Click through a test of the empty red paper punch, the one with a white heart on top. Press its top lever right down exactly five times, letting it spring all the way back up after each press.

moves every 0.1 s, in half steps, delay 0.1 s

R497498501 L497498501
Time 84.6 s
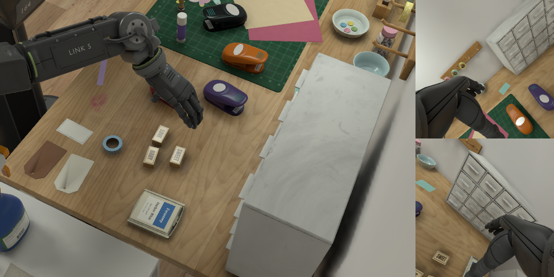C555 R503716420500600500590500457081t513490603i518589604m503590605r489590602l476588586e417663389 L537693509500600500410500543081t513510603i518411604m503410605r489410602l476412586e480635585

Rt506503501i500503499m500501500
Rt531522501i501508497m500508499r500503499
Rt549548489i503521488m500521494r499511496l498504498
Rt544570472i504527481m500528489r497524487l495508494
Rt511576460i504524481m500526486r496526483l492513488
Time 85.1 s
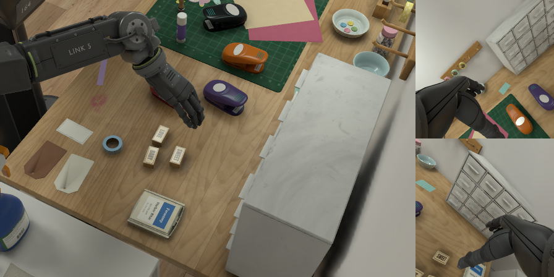C555 R503716420500600500590500457072t552518601i519602598m503603603r489597600l476589585e417663389 L537693509500600500410500543081t513510603i518411604m503410605r489410602l476412586e480635585

Rt490555468i502514486m500519486l492512488
Rt483530482i501503497m500508493r499507493l495507493
Ri499497503m500501499
Rt495496504i494478517m500477514r500491507l499499501
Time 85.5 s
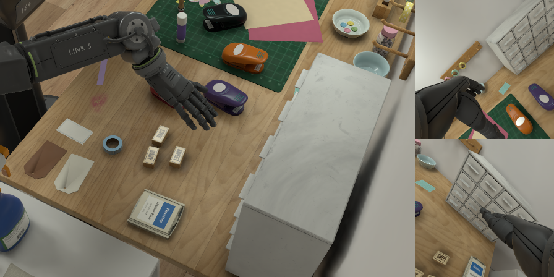C555 R503716420500600500590500457026t552583564i522619584m503626588r486618585l468599576e417663389 L537693509500600500410500543081t513510603i518411604m503410605r489410602l476412586e480635585

Rt492482510i492450524m500438513r502457517l501481510
Rt485470510i494433517m501417483r504424498l508448505
Rt475462501i497446507m502436464r506427466l513437481
Rt477469495i500469498m502470465r505456458l511454466
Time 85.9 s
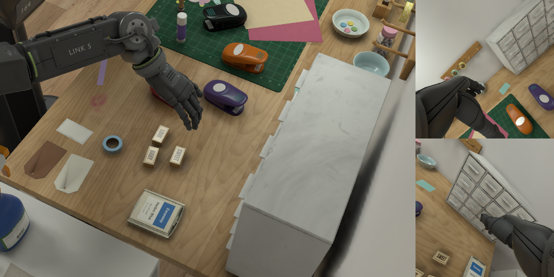C555 R503716420500600500590500457000t543570574i514575607m503567602r487577601l470578587e417663389 L537693509500600500410500543081t513510603i518411604m503410605r489410602l476412586e480635585

Rt483479494i501486497m501494484l507483469
Rt492491497i501492498m500498494l503498487
Rt496496499m500499495r500500495l501500495
R500506511499498497500t498498499l500500497
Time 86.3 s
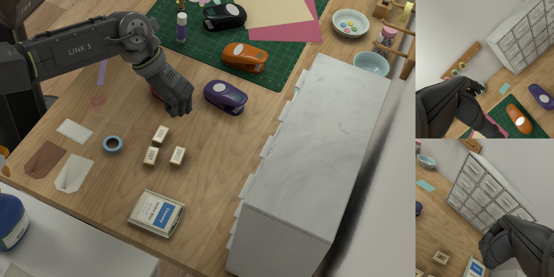C555 R503716420500600500590500457000t520539569i515542605m505537567r492533559l481533553e417663389 L537693509500600500410500543081t513510603i518411604m503410605r489410602l476412586e480635585

R499516528498496495500
R500530555497490492500
R502540580497486488500
R503548597496484485500
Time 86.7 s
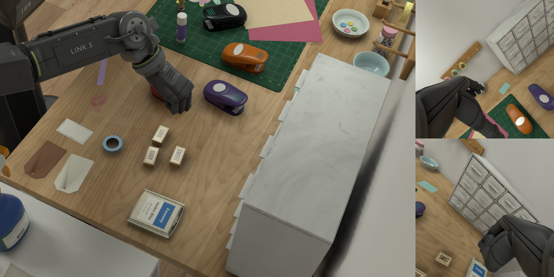C555 R503718424502600499591498459000t518537568i515540605m505536563r492533556l481533550e419664390 L537693509500600500410500543081t513510603i518411604m503410605r489410602l476412586e480635585

R503550608496482483500e560518528
R502552610496482483500
R501552612496480483500
R502554610495482482500
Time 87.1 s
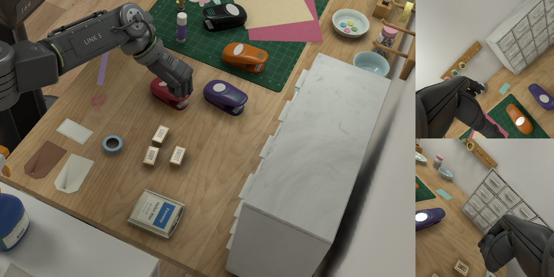C555 R504727441511599497594488469000t518537568i515540605m505536563r492533556l481533550e428667394 L537693509500600500410500543081t513510603i518411604m503410605r489410602l476412586e480635585

R503558608495482482500e574540550
R502564599496484485500
R502568586499486488500
R499566563499490493500
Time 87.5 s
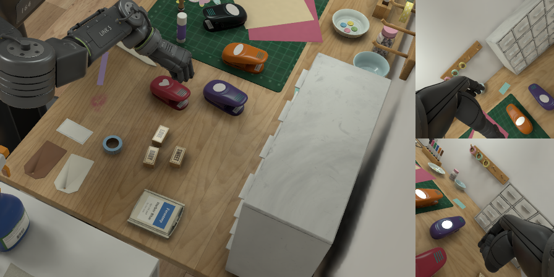C555 R505738462522597495596478481000t518537568i515540605m505536563r492533556l481533550e443676405 L537693509500600500410500543081t513510603i518411604m503410605r489410602l476412586e479635585

R498560540
R497544521e521530522
hold
R497508501
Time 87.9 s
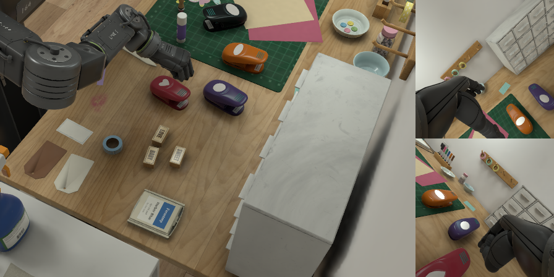C555 R506748469524597495596475484000t518537568i515540605m505536563r492533556l481533550e448682409 L537693509500600500410500543081t513510603i518411604m503410605r489410602l476412586e480635585

hold
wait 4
R496498498
hold
hold
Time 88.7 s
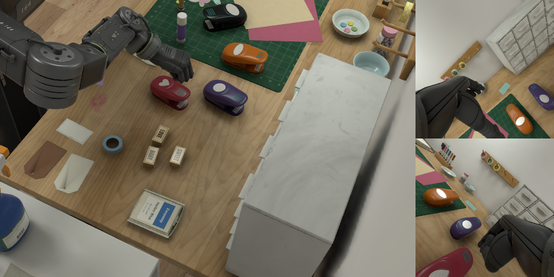C555 R505749469524597496596475484000t518537568i515540605m505536563r492533556l481533550e448682409 L537693509500600500410500543081t513510603i518411604m503410605r489410602l476412586e480635585

hold
R499526497
R499552497
R500570496
R499566497e505546509
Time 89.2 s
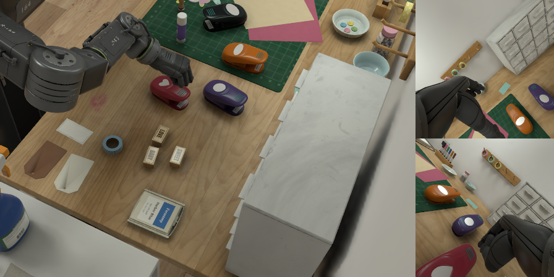C555 R506755469524597496596475484000t518537568i515540605m505536563r492533556l481533550e448687409 L537693509500600500410500543081t513510603i518411604m503410605r489410602l476412586e480635585

R500560496e505536509
R502552496
R502544496
R501536498i500499500
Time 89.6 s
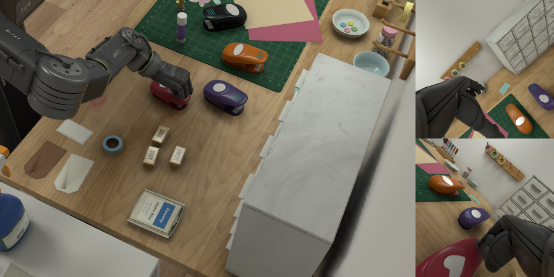C555 R506764468525597496595475484000t518537568i515541605m505536563r492533556l481533550e449693410 L536692509500600500410500543081t513510603i518411604m503410605r489410602l476412586e480635585

R498526499
hold
hold
hold
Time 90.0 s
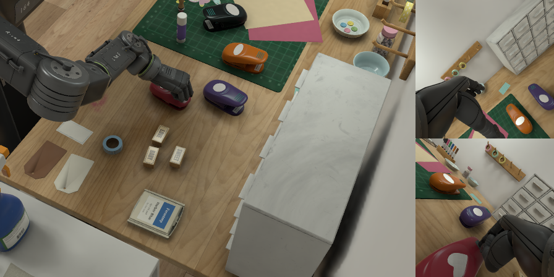C555 R506765468526597496595474484000t518537568i514541605m505536563r492533556l481533550e449694410 L536692509500600500410500543081t513510603i518411604m503410605r489410602l476412586e480635585

R496496500
R493472501e499480497
R495450502i500499500e500460496
R492446503
R496484500i499500500
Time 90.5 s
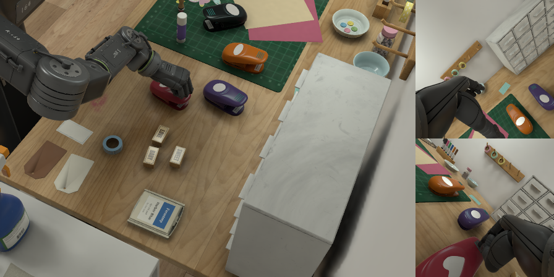C555 R506759468525597496595475484000t518537568i515540605m505536563r492533556l481533550e449689410 L537693509500600500410500543081t513510603i518411604m503410605r489410602l476412586e480635585

R499524497
R502554496
R502560496i500499500e504540511
R499546497 L498500499
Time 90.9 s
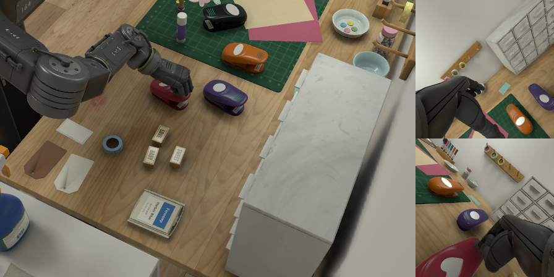C555 R506761468525597496595475484000t518537568i514541605m505536563r492533556l481533550e449691410 L537692509500600500410500543081t513510603i518411604m503410605r489410602l476412586e480635585

R498526499
R496498500
R495474502
R495450502e500462496
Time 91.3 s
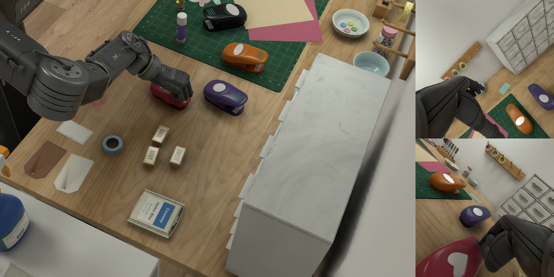C555 R506764468525597496595475484000t518537568i514542605m505536563r492533556l481533550e449693410 L536693509500600500410500543081t513510603i518411604m503410605r489410602l476412586e480635585

R492446503i501497499
R496482500
R501522498
R502554496i500501500
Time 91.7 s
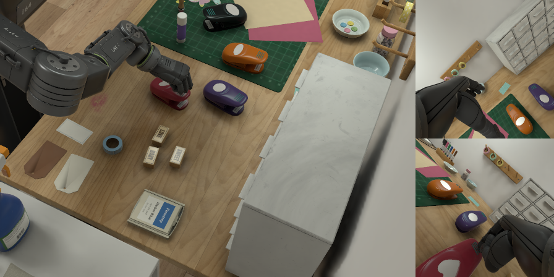C555 R506758468524597496596475484000t518537568i515539604m505536563r492533556l481533550e449689409 L537693509500600500410500543081t513510603i518411604m503410605r489410602l476412586e479635585

R502560496
R499548497i500499500e501532507
R498528499i499500500e503516508
R496500500i500499500e503492503
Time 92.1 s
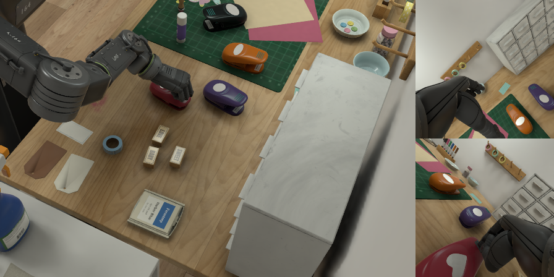C555 R506764468525597496595474484000t518537568i515540605m505536563r492533556l481533550e449694410 L536692509500600500410500543081t513510603i518411604m503410605r489410602l476412586e480635585

R495474502i499500500e501478498
R495450502i500501500e497466492
R492446503i500501500e497462492
R496482500
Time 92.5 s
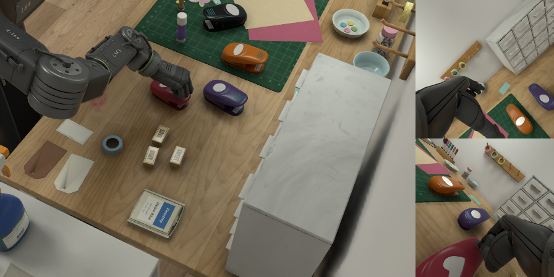C555 R506759468524597496596475484000t518537568i515539604m505536563r492533556l481533550e448689409 L537693509500600500410500543081t513510603i518411604m503410605r489410602l476412586e480635585

R499524497
R502554496i500501501
R502562495
R499548497e503528508
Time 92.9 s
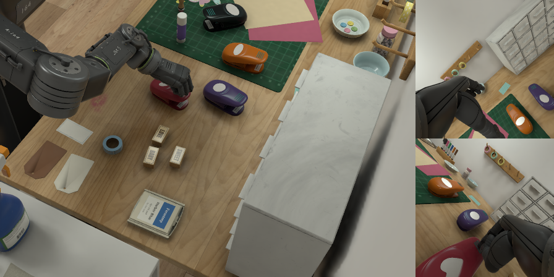C555 R506762468525597496595475484000t518537568i515540604m505536563r492533556l481533550e449693410 L537692509500600500410500543081t513510603i518411604m503410605r489410602l476412586e480635585

R498528499
R495498502i500499500
R495474502i500499500
R495450502
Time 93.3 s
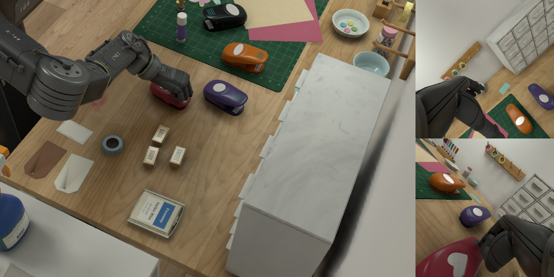C555 R506764468525597496595475484000t518537568i514541605m505536563r492533556l481533550e449692410 L536693509500600500410500543081t513510603i518411604m503410605r489410602l476412586e480635585

R493446501e498462495
R496482500
R498524499
R501556498
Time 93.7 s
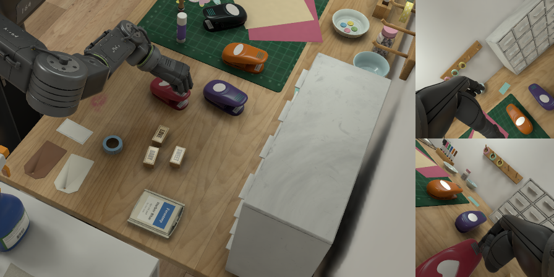C555 R506758468524597496596475484000t518537568i515540605m505536563r492533556l481533550e449689410 L537693509500600500410500543081t513510603i518411604m503410605r489410602l476412586e480635585

R502562495e504540511
R502548496
R499526497
R496496500
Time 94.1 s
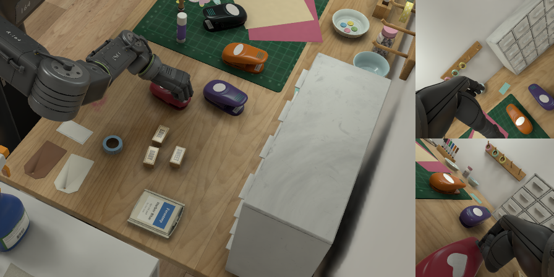C555 R506765468525597496595474484000t518537568i514541605m505536563r492533556l481533550e449693410 L536692509500600500410500543081t513510603i518411604m503410605r489410602l476412586e480635585

R493468501i500498499
R492432503e497454492
R488406503e493434490
R481386505i500498499e491418492
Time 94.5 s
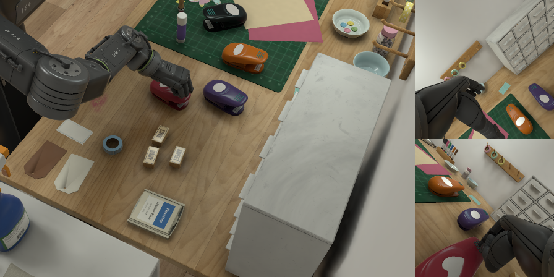C555 R506758468524597496596475484000t518537568i514540604m505536563r492533556l481533550e448687409 L537693509500600500410500543081t513510603i518411604m503410605r489410602l476412586e480635585

R471374507i500498500e486390496
R464384506e483372508
R463406505i500499500e482376516
R472440503i500502501e485414515
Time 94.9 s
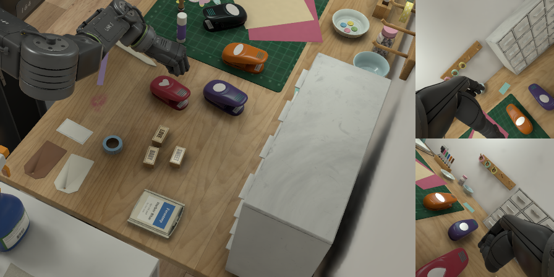C555 R501738469525597496595475484000t518537568i515538604m505536563r492533556l481533550e446668409 L537693509500600500410500543081t513510603i518411604m503410605r489410602l476412586e480635585

R484470502
hold
hold
hold
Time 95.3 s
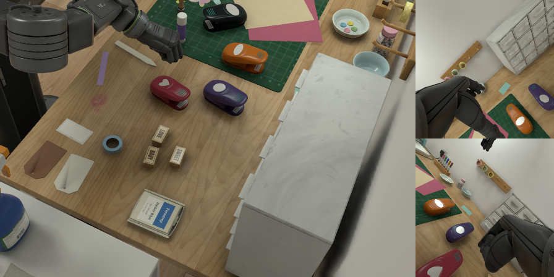C555 R499733470524597496596475484000t518537568i515540605m505536563r492533556l481533550e445662410 L537693509500600500410500543081t513510603i518411604m503410605r489410602l476412586e480635585

hold
hold
hold
hold
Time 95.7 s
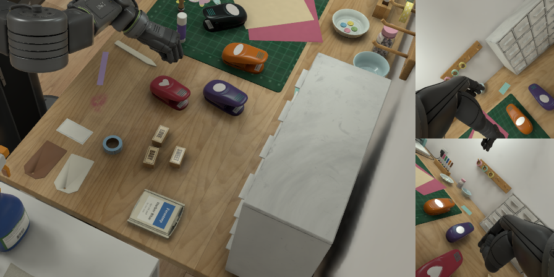C555 R499733470524597496596475484000t518537568i515540605m505536563r492533556l481533550e445662410 L537693509500600500410500543081t513510603i518411604m503410605r489410602l476412586e480635585

hold
hold
hold
hold
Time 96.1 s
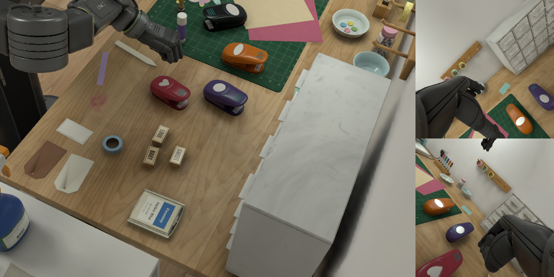C555 R499733470524597496596475484000t518537568i515540605m505536563r492533556l481533550e445662410 L537693509500600500410500543081t513510603i518411604m503410605r489410602l476412586e480635585

done
